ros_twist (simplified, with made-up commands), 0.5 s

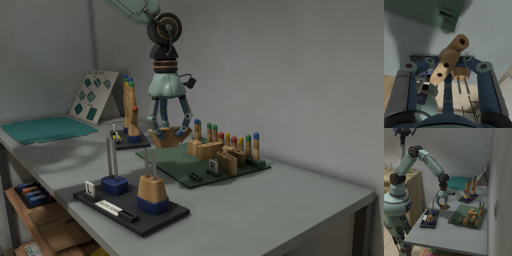R 496 -164 169, 0 0 -100, -35 -94 0, 37, tips 0 -29 147, 22 12 146, -22 13 147. Base. Camera 24 -882 372, 59 78 -22, 79 -61 -3

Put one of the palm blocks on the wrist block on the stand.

twist: {linear: {x: -0.071, y: -0.052, z: 0.032}, angular: {x: -0.01, y: 0.00, z: -0.71}}
gripper: {position: 0.022}
thumb: {thumb_x: 0.000, thumb_y: 0.000, thumb_z: 0.000}
index: {index_x: 0.000, index_y: 0.000, index_z: 0.000}
middle: {middle_x: 0.000, middle_y: 0.000, middle_z: 0.000}
cmd_vel: {linear: {x: 0.000, y: 0.000}, angular: {z: 0.000}}
